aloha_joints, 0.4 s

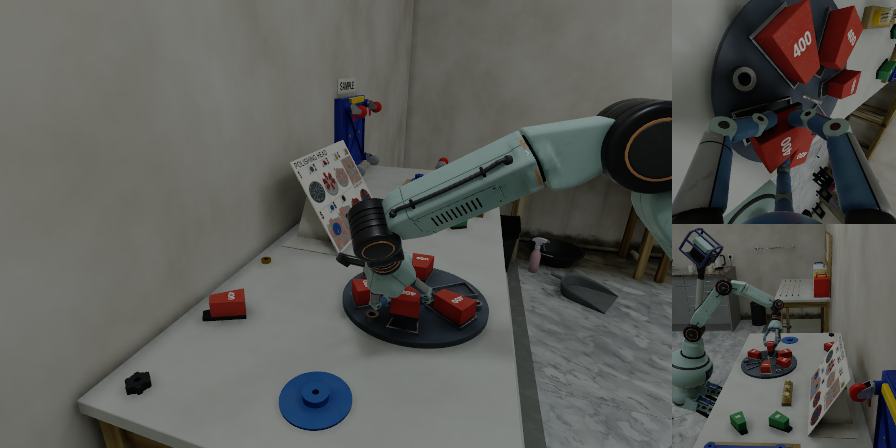R joints -5 21 87 -41 73 148, 509 -115 80, -7 -62 -78, -57 -62 54, 38, tips 0 -17 144, 13 7 146, -43 24 148. Torso joints 87. Base. Camera 396 573 499, 31 -88 -36, -94 -34 0
[-0.079, 0.360, 1.520, -0.712, 1.271, 2.583, 0.27, 0.000, -0.017, 0.144, 0.013, 0.007, 0.146, -0.043, 0.024, 0.148, 0.087, 0.000, 0.000, 0.000]

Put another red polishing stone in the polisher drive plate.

[-0.079, 0.372, 1.526, -0.713, 1.262, 2.594, 0.16, 0.000, -0.012, 0.142, 0.005, 0.008, 0.143, -0.026, 0.015, 0.145, 0.087, 0.000, 0.000, 0.000]
